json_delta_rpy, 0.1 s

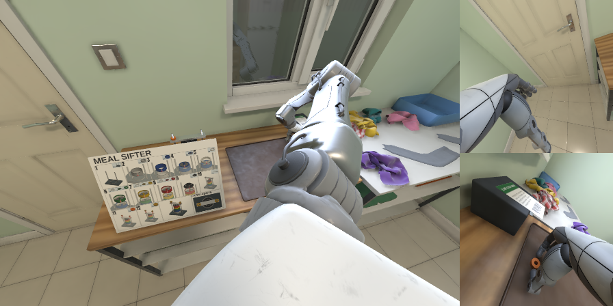R 247 -875 8, -2 -2 -100, -70 -72 3, 17, tips 16 27 122, 17 74 124, 7 47 80, -11 44 71. L 490 448 372, 0 0 -100, -100 0 0, 104, tips 9 10 133, 25 -112 135, 6 -113 135, -11 -113 131. Base. Head -51 45. Camera 103 -64 627, 44 -55 -71, -78 -62 0

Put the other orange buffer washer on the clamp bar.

{"right": {"grip": 0.14, "thumb": {"thumb_x": 0.3, "thumb_y": 2.9, "thumb_z": -0.3}, "index": {"index_x": 0.5, "index_y": -2.4, "index_z": -0.1}}}
